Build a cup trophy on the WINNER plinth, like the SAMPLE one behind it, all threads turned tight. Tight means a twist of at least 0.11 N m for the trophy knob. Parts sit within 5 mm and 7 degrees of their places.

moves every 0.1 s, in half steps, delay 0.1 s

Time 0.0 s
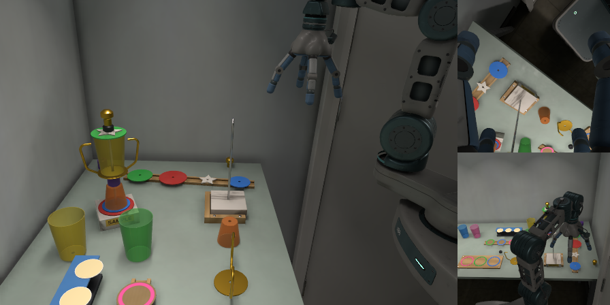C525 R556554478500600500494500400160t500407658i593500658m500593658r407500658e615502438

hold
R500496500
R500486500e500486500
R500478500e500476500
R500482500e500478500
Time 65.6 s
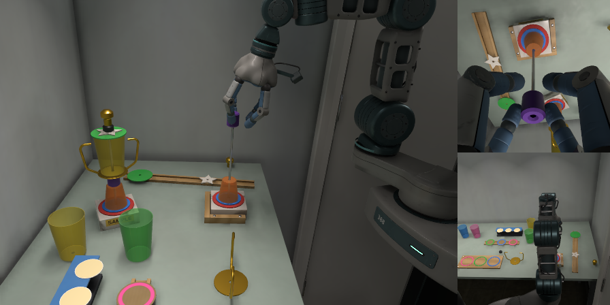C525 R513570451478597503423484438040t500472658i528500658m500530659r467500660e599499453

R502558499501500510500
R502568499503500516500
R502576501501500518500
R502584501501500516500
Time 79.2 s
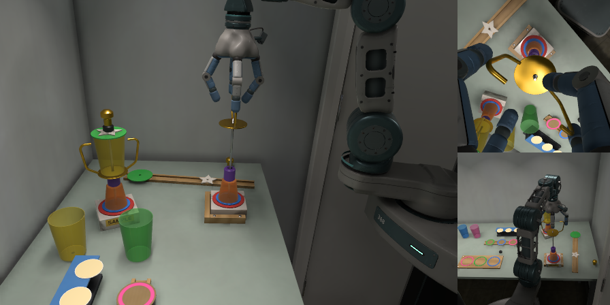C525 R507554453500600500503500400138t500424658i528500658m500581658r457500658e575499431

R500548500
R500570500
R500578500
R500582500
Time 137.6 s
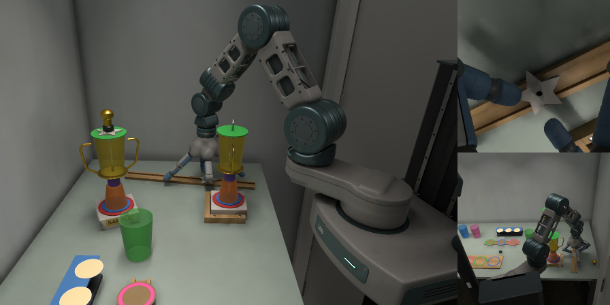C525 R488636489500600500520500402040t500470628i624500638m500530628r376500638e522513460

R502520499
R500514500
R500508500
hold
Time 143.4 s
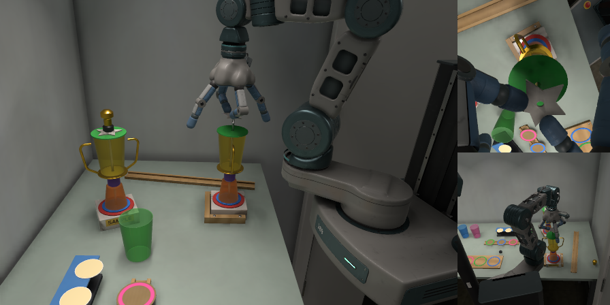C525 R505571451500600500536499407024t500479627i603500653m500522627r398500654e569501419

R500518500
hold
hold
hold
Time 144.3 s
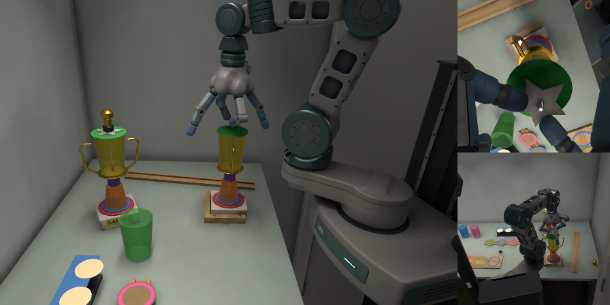C525 R505575451500600500536500407024t500479627i603500653m500522627r398500654e569501420

hold
hold
R500508500
R500514500
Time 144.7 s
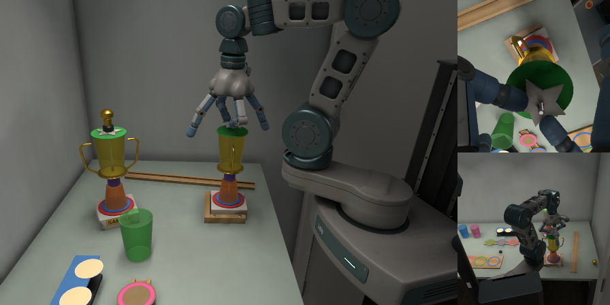C525 R505577451500600500536500407024t500479627i603500653m500522627r398500654e569501420

R500518500
R500516500
hold
hold
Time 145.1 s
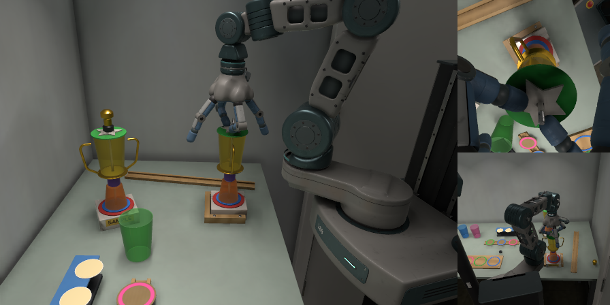C525 R505580451500600500536499407024t500479627i603500653m500522627r398500654e568501420

R500500500
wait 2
Rt500501499m500498499
Rt500499500m500499500
Rt500498500m500502500
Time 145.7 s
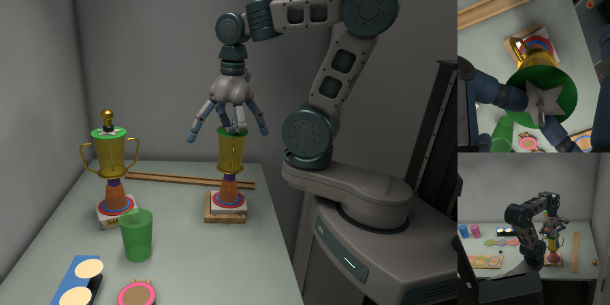C525 R505580451500600500535500407024t500479627i603500653m500522627r398500654e568501420

Rt500496500m500505500
Rt500490501i507500496m500510500r493500496
Rt500491501i512500492m500509500r486500491
Ri514500491r484500489
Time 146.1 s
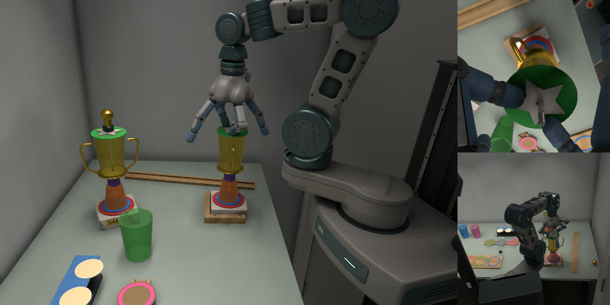C525 R505580451500600500535500407038t500472627i606500651m500528627r395500652e568501420

Ri512500492r486500490
Rt500499500i509500493r491500493
Ri507500494r494500495
R500488500
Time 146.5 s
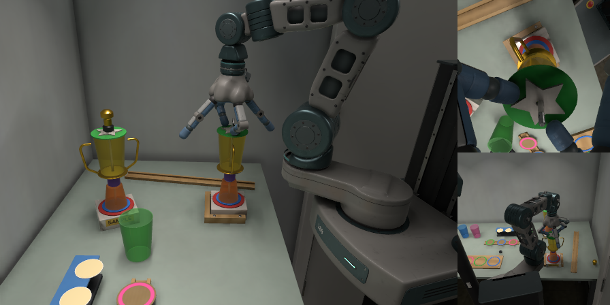C525 R505580451500600500535500407046t500468628i621500641m500533627r378500640e568501420

R500470500r498500498
R500446500e505504490
R500428500r499500499e503502491
R500426500
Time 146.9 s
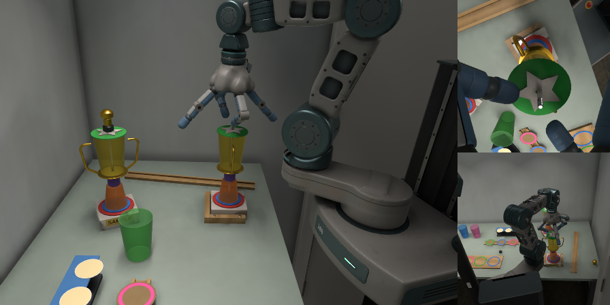C525 R505570451500600500535500406046t500467628i624500639m500533627r376500638e569501419

R500438500500500500500
R500460500
R500482500
hold
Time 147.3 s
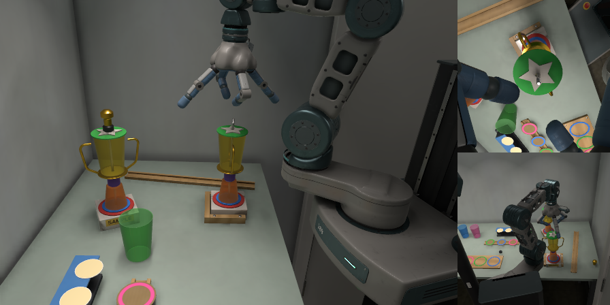C525 R505561451500600500535500406046t500467628i624500638m500533627r376500638e570501419

hold
hold
Rt500500501m500500501
Rt500494510i496500503m500506510r504500504
Rt500477523i487500510m500525525r513500510
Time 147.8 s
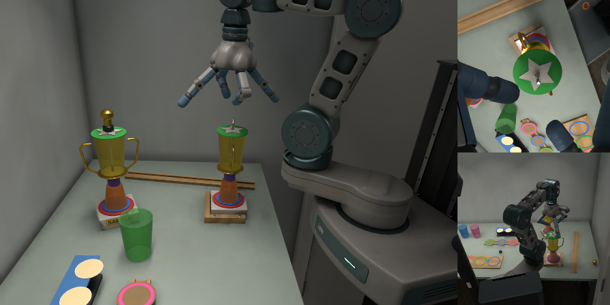C525 R505561452500600500535500406049t500466631i623500639m500534630r377500639e569501419

Rt500459527i477500515m500547529r524500516
Rt500450518i475500515m500552519r526500515
Rt500466506i481500510r519500510
Rt500484500m500519499
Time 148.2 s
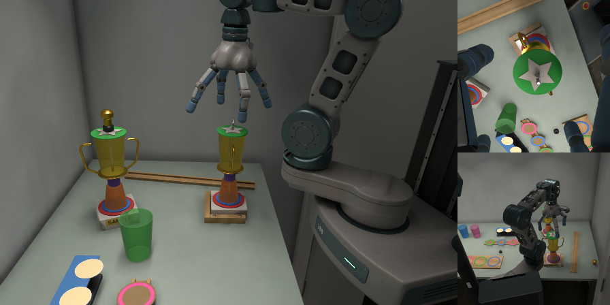C525 R505561452500600500535500406155t500413659i598500655m500587659r403500655e569501419

Rt500493499
hold
R498500494t500504499i493500500m500494500r507500500
R496498472500496500500t500512499i487500500m500488500r513500500
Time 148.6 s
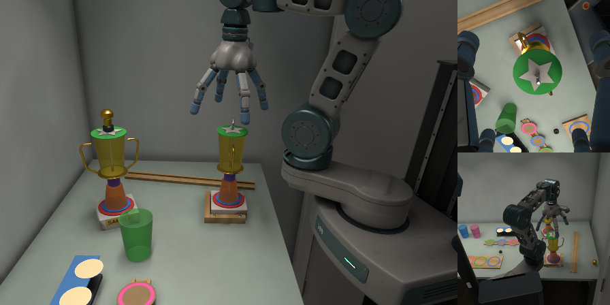C525 R505561451500600500535500406160t500407658i593500657m500593657r407500657e569501419

R491496444500494500500t500511500i488500500m500488500r512500500
R487504414500490500500t500511500i488500500m500489500r512500500
R484518398500488500500t500512500i488500500m500489500r512500500
R482532393500486500500t500511500i488500500m500489500r512500500
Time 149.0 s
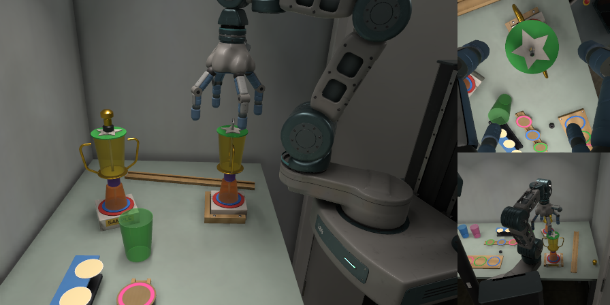C525 R503561438500600500540500409138t500422658i578500658m500578658r422500658e571502416

R483540394500486500500t500511500i488500500m500489500r512500500
R484548398499486498500t500512500i488500500m500489500r512500500
R483554401500486500500t500512500i488500500m500489500r512500500
R483560403498486501500t500512500i488500500m500489500r512500500
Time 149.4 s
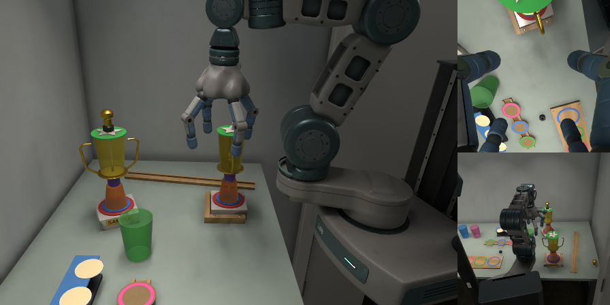C525 R500570417500600501549500413109t500437658i564500658m500565658r436500658e572503414

R486562404498486501500t500512500i488500500m500489500r512500500e474492476
R485564408498486501500t500512500i488500500m500488500r512500500
R485566408498488501500t500512500i488500500m500488500r512500500
R485570410498488501500t500512500i488500500m500488500r512500500
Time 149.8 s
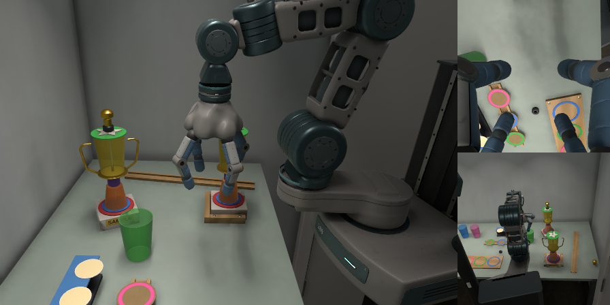C525 R496585394501600501558500419077t500454658i548500658m500550658r452500658e564501409

R485570410499486502500t500513500i488500500m500487500r513500500
R486572412499486502500t500511500i487500500m500487500r513500500
R484572413498486501500t500506500i494500500m500488500r506500500
R485574415498488501500t500503500i494500500m500494500r506500500
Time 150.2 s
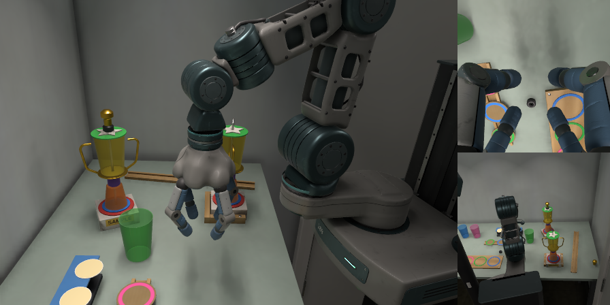C525 R494598378500600501565500424051t500467658i535500658m500537658r465500658e554498403

R485576415498488501500t500503499i497500499m500497499r504500499
R485576417499488502500t500506498i491500497m500493497r509500497
R486574419499488502500t500500499i498500500m500498500r501500500
R487562431499490502500t500498501i500500501
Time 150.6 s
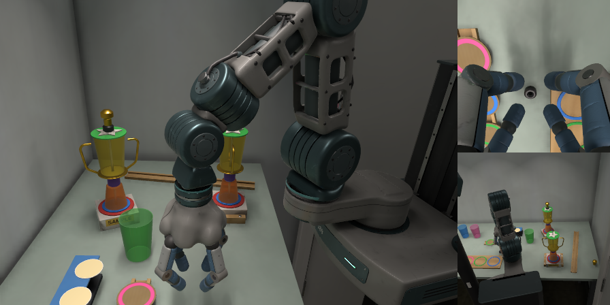C525 R491614360501600501571500430039t500472656i529500656m500530656r472500656e538499389

R491548448498492501500t500497501
R492526475
R496508493
hold
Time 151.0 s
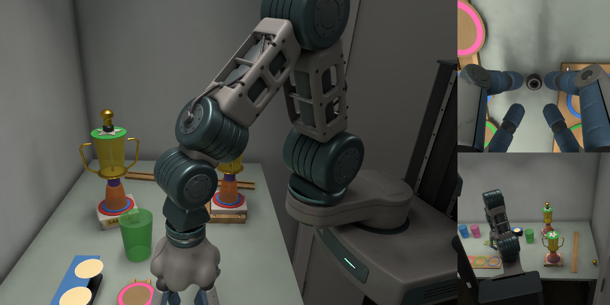C525 R489623351501600500575500433043t500469657i531500658m500531658r469500658e528503378

R500500500
hold
R501510498
R503528495
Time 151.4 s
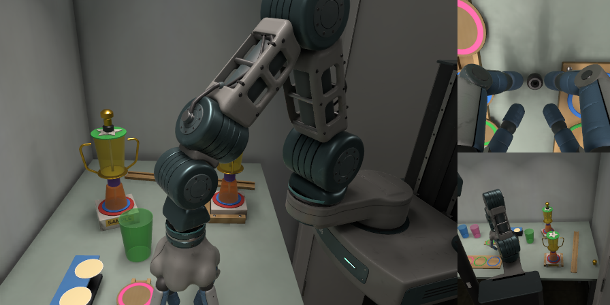C525 R489623351500600500575500433043t500469657i531500658m500531658r469500658e528503378

R502542493
R501544496
R500538500499500502500
R501530502
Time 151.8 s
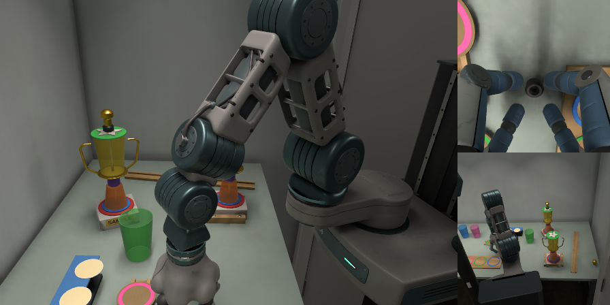C525 R490632350500600500575500433043t500469657i531500658m500531658r469500658e522507373

R500520500
hold
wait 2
Rt500505500i495500500m500495500r505500500
hold
